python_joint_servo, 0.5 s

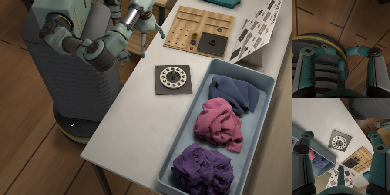R joints 116 38 -86 102 -114 132 109, 443 -181 1117, 0 0 -100, 0 100 0, 142, tips 0 -82 147, 71 41 147, -71 41 147. L joints 18 38 -97 67 -162 36 99, 184 307 352, 0 0 -100, 81 59 0, 28, tips 0 22 133, 19 -11 133, -19 -11 133. Torso joints 312. Base. Camera 607 -1117 2110, -10 54 -83, 99 15 -2
right.servo_j([2.022, 0.663, -1.498, 1.779, -1.985, 2.308, 1.910])
right.gripper.move(0.142)
right.move_thumb(0.000, -0.082, 0.147)
right.move_index(0.071, 0.041, 0.147)
right.move_middle(-0.071, 0.041, 0.147)
left.servo_j([0.310, 0.655, -1.685, 1.167, -2.827, 0.624, 1.720])
left.gripper.move(0.028)
left.move_thumb(0.000, 0.022, 0.133)
left.move_index(0.019, -0.011, 0.133)
left.move_middle(-0.019, -0.011, 0.133)
torso.move(0.312)
base.move(0.000, 0.000, 0.000)

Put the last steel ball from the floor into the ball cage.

right.servo_j([2.022, 0.664, -1.498, 1.778, -1.986, 2.308, 1.909])
left.servo_j([0.310, 0.654, -1.686, 1.167, -2.826, 0.625, 1.719])
left.move_thumb(0.000, 0.022, 0.132)
left.move_middle(-0.019, -0.010, 0.132)
base.move(0.003, 0.001, -0.056)
